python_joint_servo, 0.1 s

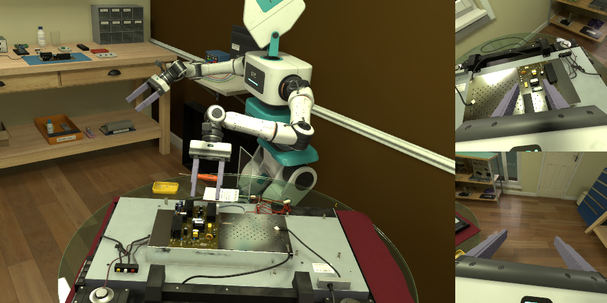R joints 70 41 -64 108 -145 72 55, 648 -158 267, 81 11 -57, 13 -99 0, 128. L joints 63 63 -50 84 -143 95 74, 553 596 219, 27 57 -77, 90 -43 0, 64. Torso joints 306. Base. Camera 923 1664 888, -34 -84 -42, -94 35 6
right.servo_j([1.224, 0.717, -1.120, 1.880, -2.533, 1.262, 0.957])
right.gripper.move(0.128)
left.servo_j([1.104, 1.093, -0.881, 1.471, -2.493, 1.650, 1.293])
left.gripper.move(0.064)
torso.move(0.306)
base.move(0.000, 0.000, 0.000)

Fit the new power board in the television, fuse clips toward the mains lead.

right.servo_j([1.224, 0.717, -1.119, 1.880, -2.532, 1.260, 0.957])
left.servo_j([1.124, 1.013, -0.890, 1.324, -2.511, 1.638, 1.299])
left.gripper.move(0.048)
